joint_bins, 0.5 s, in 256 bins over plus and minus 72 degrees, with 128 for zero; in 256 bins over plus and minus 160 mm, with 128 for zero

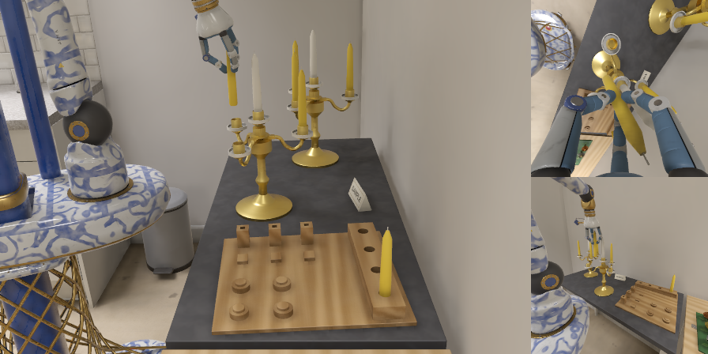R joints 25 -14 17 110 9 67 13, 418 -9 391, 30 3 -95, 88 -40 26, 13, tips 0 -15 146, 10 6 145, -15 9 146. Torso joints 536. Base. Camera 74 -1270 653, 29 87 -40, 94 -34 -6

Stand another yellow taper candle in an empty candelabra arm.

121 135 144 136 123 111 147 0 128 128 128 128 129 128 128 128 128 128 128 128 128
